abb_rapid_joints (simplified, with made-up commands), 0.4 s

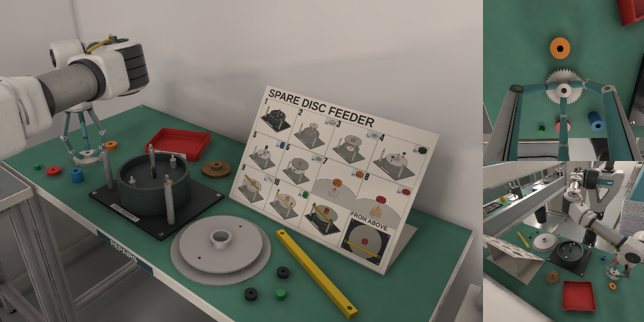R joints 89 -11 -101 60 -87 80 12, 485 247 22, 0 0 -100, -52 -86 0, 29, tips 0 -20 199, 19 11 200, -19 11 200. Torso joints 368. Base. Camera -64 -774 627, 67 54 -51, 62 -78 0
MoveAbsJ [89.2,-11.2,-100.5,60.0,-87.4,79.9,12.4], v10, fine, tool0;
g_MoveTo 29.4;
Set_thumb [0.0,-19.6,199.5];
Set_index [18.6,10.6,199.6];
Set_middle [-19.3,11.2,199.6];
Set_torso [367.7];
Set_base [0.0,0.0,0.0];

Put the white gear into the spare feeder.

MoveAbsJ [89.5,-11.1,-100.3,60.3,-87.3,80.1,12.6], v10, fine, tool0;
g_MoveTo 10.7;
Set_thumb [0.0,-8.1,196.3];
Set_index [5.1,3.2,194.9];
Set_middle [-4.6,2.7,194.7];
Set_base [-0.1,0.0,0.0];
